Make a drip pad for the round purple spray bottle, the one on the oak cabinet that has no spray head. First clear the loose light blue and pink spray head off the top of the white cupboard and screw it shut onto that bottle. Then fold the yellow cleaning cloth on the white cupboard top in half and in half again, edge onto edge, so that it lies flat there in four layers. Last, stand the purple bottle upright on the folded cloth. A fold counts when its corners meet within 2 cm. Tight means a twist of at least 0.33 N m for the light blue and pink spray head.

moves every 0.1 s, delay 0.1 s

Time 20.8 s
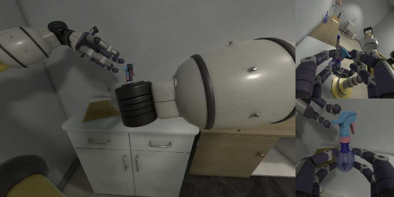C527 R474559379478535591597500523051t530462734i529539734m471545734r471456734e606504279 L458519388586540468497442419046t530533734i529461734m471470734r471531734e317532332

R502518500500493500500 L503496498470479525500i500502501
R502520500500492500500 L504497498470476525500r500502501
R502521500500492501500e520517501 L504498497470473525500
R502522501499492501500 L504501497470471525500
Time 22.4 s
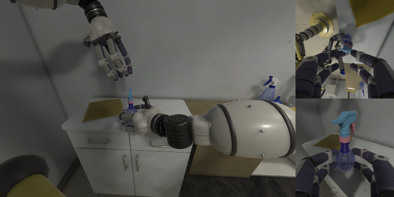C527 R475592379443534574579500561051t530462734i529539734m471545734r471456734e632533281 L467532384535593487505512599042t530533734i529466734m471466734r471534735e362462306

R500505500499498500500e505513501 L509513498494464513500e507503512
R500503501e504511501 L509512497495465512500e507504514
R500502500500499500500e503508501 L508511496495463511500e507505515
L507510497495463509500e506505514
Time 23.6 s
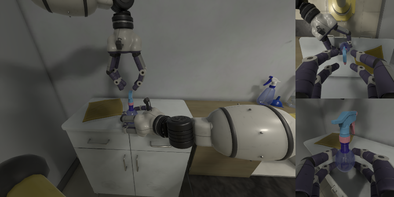C527 R475594379440535572577500564051t530462734i529539734m471545734r471456734e635539281 L475545381501600500400501503042t530533734i529466734m471466734r471534735e373466321

hold
hold
hold
hold
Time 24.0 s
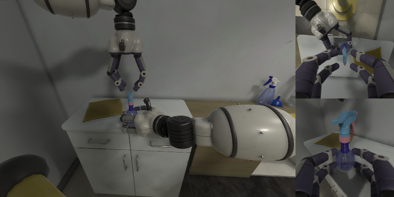C527 R475594379440534572577500564051t530462734i529539734m471545734r471456734e635539281 L475546381500600500400500500042t530533734i529466734m471466734r471534735e373467322

R500502500
R500503500
R500504500
R500503500
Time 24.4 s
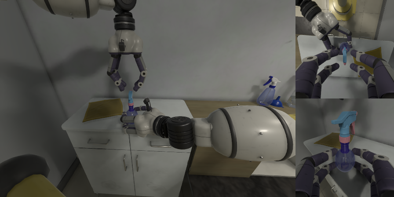C527 R475595379440534572577500564051t530462734i529539734m471545734r471456734e635540281 L475546381500600500400500500042t530533734i529466734m471466734r471534735e373467322

R500503500
R500504500
R500500500
hold
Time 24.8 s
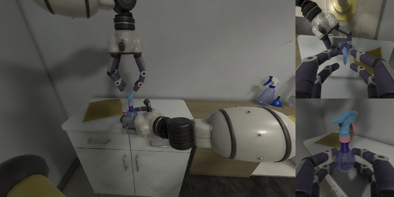C527 R475595379440534572577500564051t530462734i529539734m471545734r471456734e635541282 L475546381500600500400500500042t530533734i529466734m471466734r471534735e373467322

hold
hold
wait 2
L500506500t500496500i500504500m500504500r500496500e498504505
L500512499499499500500e495509510
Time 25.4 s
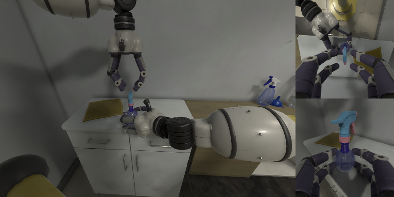C527 R475595379440534572577500564051t530462734i529539734m471545734r471456734e635541282 L475546381500600500400500500042t530533734i529466734m471466734r471534735e373467322

L500518500t500498499i500502499m500502499r500497499e493514516
L500521500499499500500t500493498i500510497m500510497r500489497e491519520
L500521499t500498499i500503499m500503499r500496499e491520520
L500520500t500495499i500507498m500507498r500492498e493515514
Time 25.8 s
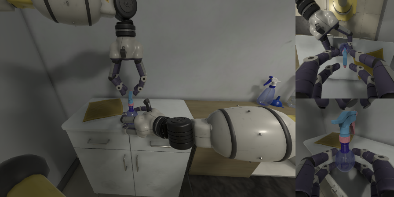C527 R475595379440535572577500564051t530462734i529539734m471545734r471456734e635541282 L475553381500600499400499499032t530528733i529471733m471471733r471528734e371472328

L500517500t500504502i500496502m500496502r500505502e496508508
L500513499e497504504
L499508499t500504501
hold
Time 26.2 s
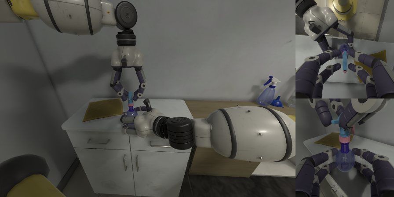C527 R475595379440535572577500564051t530462734i529539734m471545734r471456734e635541282 L475561381499600499400499498031t530529735i529472734m471472734r471527734e369476332

hold
Lr500501500
Lt500495500i500504500m500504500r500495500
hold
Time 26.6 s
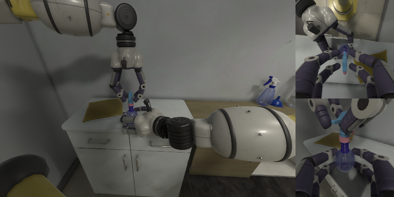C527 R475595379440534572577500564051t530462734i529539734m471545734r471456734e635541282 L475561381500600499400500499034t530530734i529471734m471471734r471529735e368477332

Lt500496500i500504500m500504500r500495500
Lt500495500i500504500m500504500r500495500
Li500504500m500504500r500495500
Lt500496500i500504500m500504500r500495500
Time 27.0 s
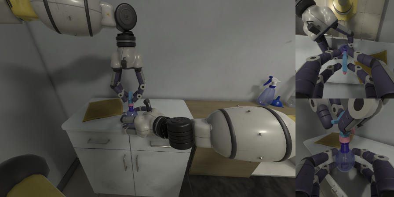C527 R475595379440534572577500564051t530462734i529539734m471545734r471456734e635541282 L475561381500600499400500499021t530523734i529476734m471476734r471522735e368477332

Lt500496500i500504500m500504500r500495500
Lt500496500i500504500m500504500r500499500
Lt500496500i500504500m500505500
Lt500496500i500504500m500499500r500501499
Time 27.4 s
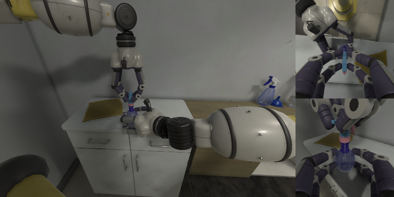C527 R475595379440534572577500564051t530462734i529539734m471545734r471456734e635541282 L475561381500600499400500498011t530518734i529481734m471480735r471520735e368477332

Lt500499500i500504500m500499500
Lt500501500i500505500
Lt500497499i500503499m500506499r500495499
Lt500492497i500508496m500512496r500488496
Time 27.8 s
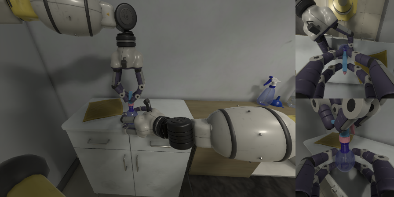C527 R475595379440534572577500564051t530462734i529539734m471545734r471456734e635541282 L475561381500600499400500499007t530517735i529484735m471480735r471521735e368477332

Lt500488495i500513494m500517494r500483494
Lt500489495i500514493m500516493
Li500514494
hold
Ri501483495m501483497r501517496
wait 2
L500500500500505500500
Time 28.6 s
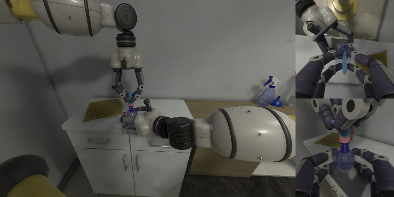C527 R475595379440534572577500564051t530462734i529539734m471545734r471456734e635541282 L475562381500600499400500499004t530515734i529485734m471482734r471519734e368477332

L500500500500514500500
L500501500500523500500
L500501501500529500500
L500502500499531499500
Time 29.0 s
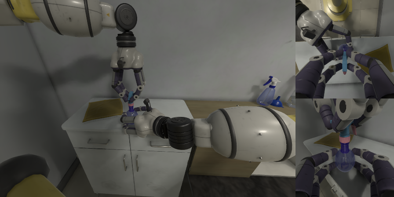C527 R475595379440535572577500564051t530462734i529539734m471545734r471456734e635541282 L475562381499600499402500518004t530515734i529485734m471482734r471519734e368478334

L500502500499532499500
L500502500500532500500
L501502500500533500500
L500502500500531500500
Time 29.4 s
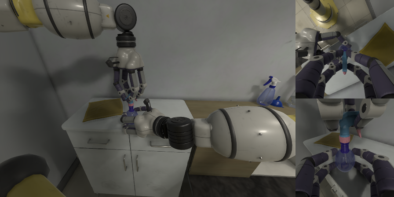C527 R475595379440535572577500564051t530462734i529539734m471545734r471456734e635541282 L475562381500600499422500563004t530515734i529485734m471482734r471519734e366483338

L500502501500531499500
L500501500499532499500
L500501500499533500500
L500502501500531500500
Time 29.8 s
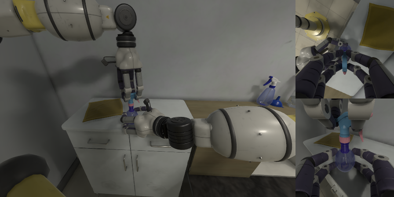C527 R475595379440535572577500564051t530462734i529539734m471545734r471456734e635541282 L475562380500600499461501592004t530515734i529485734m471482734r471519734e365487342

L501502500500532499500
L500501500500532499500
L500501500500532499500
L500502500500531499500
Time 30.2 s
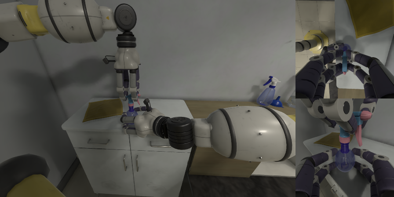C527 R475595379440535572577500564051t530462734i529539734m471545734r471456734e635541282 L475562381499600499510501599004t530514734i529485734m471482734r471519734e364491344

L500502500500532499500
L500501500499532499500
L500501500499531500500
L500502500500531500500
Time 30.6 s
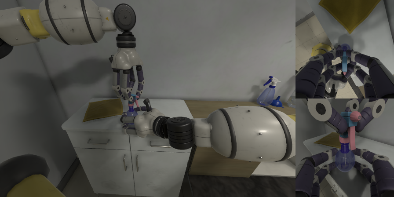C527 R475595379440535572577500564051t530462734i529539734m471545734r471456734e635541282 L475562381500600499556501583004t530514734i529485734m471482734r471519734e364494347

L501501500500532499500
L500501500499532499500
L500502500499531499500
L500502500499532499500
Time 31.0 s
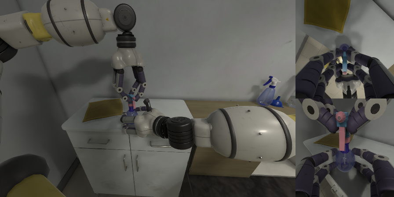C527 R475595379440535572577500564051t530462734i529539734m471545734r471456734e635541282 L475562381499600499589501546004t530514734i529485734m471482734r471519734e364497349

L500501500499532499500
L500501501500531500500
L500501500500531500500
L500502500499532499500
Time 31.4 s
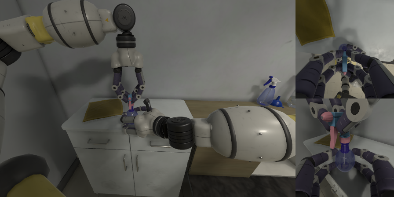C527 R475595379440535572577500564051t530462734i529539734m471545734r471456734e635541282 L475562381500600499600500499004t530514734i529485734m471482734r471519734e363500351

L500501500499531499500
L500501500499532500500
L501502500499532500500
L501501500500532500500
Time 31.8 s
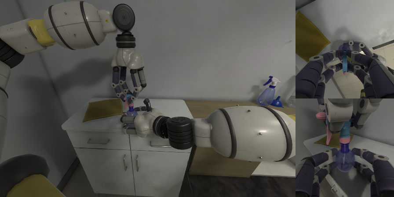C527 R475595379440535572577500564051t530462734i529539734m471545734r471456734e635541282 L475562381500600499587500451004t530514734i529485734m471482734r471519734e363503353

L500501500500532500500
L500501500499532500500
L500501501499531500500
L500502501500532499500
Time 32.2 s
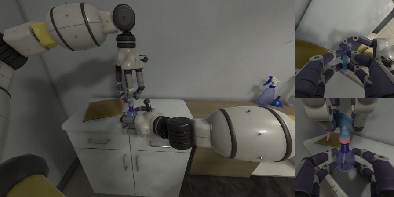C527 R475595379440535572577500564051t530462734i529539734m471545734r471456734e635541282 L475562380500600499554499416004t530514734i529485734m471482734r471519734e364505355

L500501500500532499500
L500501500500532500500
L501501500500531500500
L500501500499532500500
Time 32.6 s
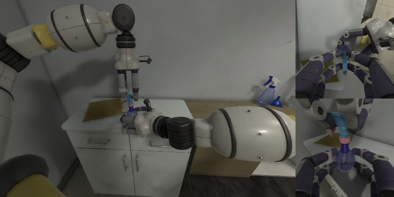C527 R475595379440535572577500564051t530462734i529539734m471545734r471456734e635541282 L475562381500600499507499400004t530514734i529485734m471482734r471519734e364508356

L500501501499531500500
L500501501500531500500
L500501500500532499500
L500501500500532499500
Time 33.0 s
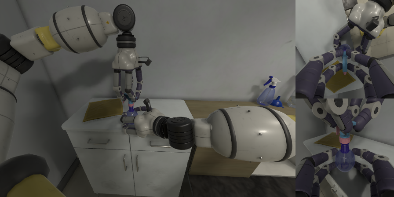C527 R475595379440535572577500564051t530462734i529539734m471545734r471456734e635541282 L475562381500600498459498409004t530515734i529485734m471482734r471519734e364510358

L500501500500526500500
L501501500500521500500
L501501500500516500500
L500501500500512500500
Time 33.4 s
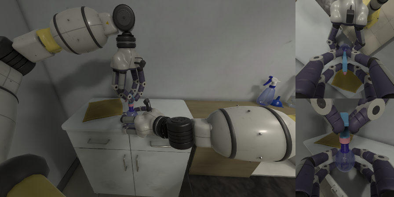C527 R475595379440535572577500564051t530462734i529539734m471545734r471456734e635541282 L475562381500600499425499434004t530515734i529485734m471482734r471519734e364512359

L500501500500507500500
hold
hold
Ri501483495m501483496r501517496 Lt500492497i500512495m500514495r500487495
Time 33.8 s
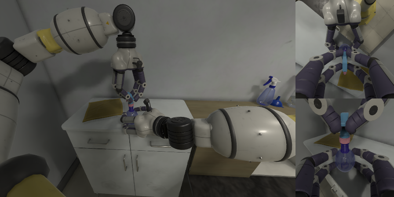C527 R475595379440535572577500564051t530462734i529539734m471545734r471456734e635541282 L475562381499600499418499443004t530514734i529485734m471482734r471519734e365512359

Lt500497499i500505498m500506498r500494498
Lt500501500i500499500m500499500r500501500
Lt500503500i500497500m500497500r500503500
Lt500504500i500496500m500496500r500504500
Lt500512500i500488500m500489500r500511500
Lm500492500r500509500
Lr500504500
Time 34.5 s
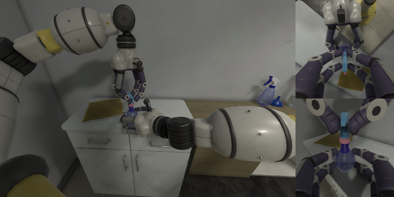C527 R475595379440535572577500564051t530462734i529539734m471545734r471456734e635541282 L475563381499600499418499443017t530522734i529479734m471476734r471525734e365512359

hold
hold
L500491500
L500481500
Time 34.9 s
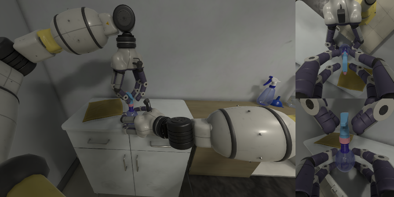C527 R475595379440535572577500564051t530462734i529539733m471545734r471456734e635541282 L475563381500600499418499443032t530529734i529471734m471471734r471529734e365512359

L501476500
L501480500500499500500
L500489501500491500500
R500500500500501500500 L500495500500480501500
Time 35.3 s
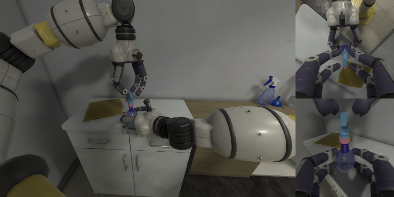C527 R475595379440534572577500564051t530462734i529539733m471544734r471456734e635541282 L475554381500600499418499442032t530529734i529471734m471471734r471529734e366508358

L500499500500469501500
R500500500500502500500 L500500500500460500500e498489492
R499500500500502500500 L499500500501457500500
R499500499500503500500 L499500500501457500500e497489491
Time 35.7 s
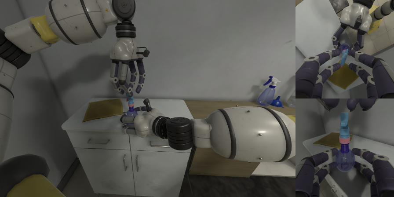C527 R475595379442535573578500562051t530462734i529539733m471544734r471456734e634541282 L475553381499600498452498412032t530529734i529471734m471471734r471529734e366503355

R500500499500503500500 L500499500500457500500
R499500500500504500500i501484495m501483496r501517496 L500500500500456500500e499488491
R498500500500504500500 L500500500501456500500
R498500499500505500500 L500499500501457501500e499487490
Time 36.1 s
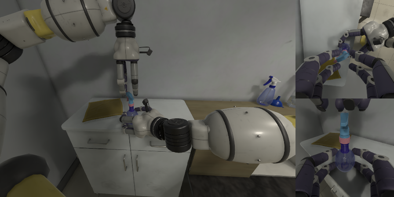C527 R475595379445535576581500559051t530462734i529539733m471544734r471456734e633542283 L475553381500600498518498402032t530529734i529471734m471471734r471529734e365498351

R499500499500505500500 L500499500501457500500
R499500500500505500500 L500500500500457500500
R499500500501506500500 L500500499500456500500e500487489
R499500500501506499500 L500499500501456500500
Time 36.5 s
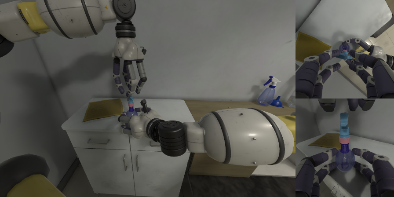C527 R475595379450535580585501553051t530462734i529539733m471544734r471456734e629542285 L475553381500600499575499434032t530529734i529471734m471471734r471529734e366491346

R498500500500506499500 L500500500501457500500e501487488
R498500499500507500500i501484495m501483496r501517496 L500499500501456501500
R498500499500507500500i501484495m501483496r501517496 L500500500500457501500
R499500500500507500500i501484495m501483496r501517496 L500500500500457500500e502485486
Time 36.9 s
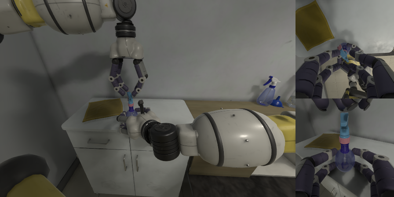C527 R475595379458535584589500545051t530462734i529539733m471544734r471456734e624542288 L475553381499600499600501496032t530529734i529471734m471471734r471529734e367485340

R498500500500506500500i501484495m501483496r501517496 L500499500501457500500
R498501500500506499500i501484495m501483496r501517496 L500500500501456500500e504483484
R500500499500507499500i501484495m501483496r501517496 L501499499501457501500
R499500499500507500500i501484495m501483496r501517496 L499500500501457501500e507483483
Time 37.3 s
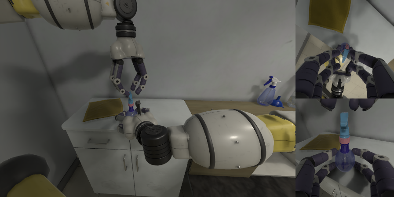C527 R475595379466535587593500536051t530462734i529539733m471544734r471456734e618542290 L475553381499600498581501559032t530529734i529471734m471471734r471529734e368478334

R499500500500506500500i501484495m501483496r501517496 L500500500501457500500
R498501500500506500500i501484495m501483496r501517496 L500500500501456500500
R499500500500506499500i501484495m501483496r501517496 L500499500501456501500e509484483
R499500500500505499500i501484495m501483496r501517496 L500499500500456501500e505492492
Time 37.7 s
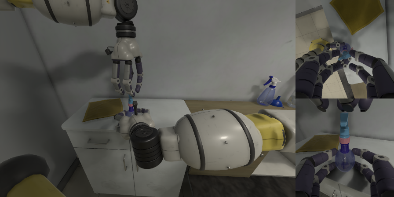C527 R475595379474535590596500528051t530462734i529539733m471544734r471456734e612542293 L475553381499600499526502597032t530529734i529471734m471471734r471529734e372469325

R499501500500504500500i501484495m501483496r501517496 L500500501500458500500e500498498
R499501500500504500500i501484495m501483496r501517496 L500500500501457500500e499500500
R499500500500504500500i501484495m501483496r501517496 L500500499501456501500e499501501
R498500500500503500500i501484495m501483496r501517496 L500500500500457501500e500501501
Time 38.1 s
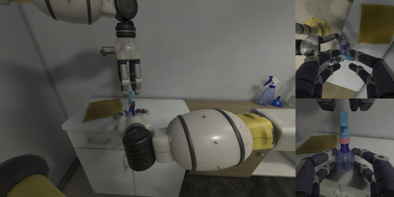C527 R475595379480535592598500521051t530462734i529539733m471544734r471456734e607542294 L475553381499600499459501591032t530529734i529471734m471471734r471529734e374467323

R499500500500503500500i501484495m501483496r501517496 L500501501500456500500e499501502
R500500500i501484495m501483496r501517496 L500500500500457500500e499501502
Ri501484495m501483496r501517496 L500500499500457500500e499501501
R500501500501501500500i501484495m501483496r501517496 L500500500500459500500e499503502
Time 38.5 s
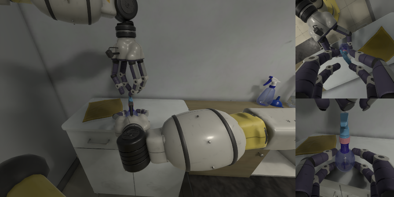C527 R475595379484535592598500517051t530462734i529539733m471544734r471456734e604542295 L475553381499600499411500545032t530529734i529471734m471471734r471529734e374467323

Ri501484495m501483496r501517496 L500500500500466500500e496507507
Ri501484495m501483496r501517496 L499501500500476500500e493512514
Ri501484495m501483496r501517496 L500509501499487500500e490517519
Ri501484495m501483496r501517496 L500518500e490520520
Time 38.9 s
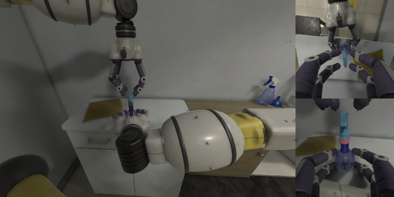C527 R475595379485534593599500516051t530462734i529539733m471544734r471456734e603542295 L475553381499600499400499494032t530529734i529471734m471471734r471529734e372469325

Ri501484496m501483496r501517496 L500524500e492516515
Ri501484495m501483496r501517496 L500522500500501500500e495510509
Ri501484495m501483496r501517496 L500513500e497505504
Ri501484495m501483496r501517496
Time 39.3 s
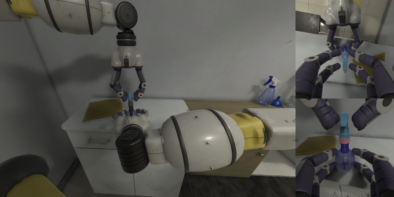C527 R475595379485535593599500516051t530462734i529539733m471544734r471456734e603542295 L475561381499600499400499491032t530529734i529471734m471471734r471529734e369476332

Ri501484495m501483496r501517496 L499500500
Ri501484495m501483496r501517496
Ri501484495m501483496r501517496 Lt500496500i500504500m500504500r500495500
Ri501484495m501483496r501517496
